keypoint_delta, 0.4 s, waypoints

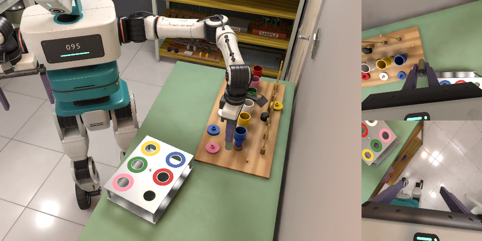R -489 739 805, 0 100 0, -98 0 -21, 128. L 164 880 787, 1 100 0, -38 0 -92, 26. Base. Camera 1055, -1 72 70, 100 1 0

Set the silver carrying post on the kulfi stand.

R500500500500499500500499500 L343496455510500523489500476 B500500500
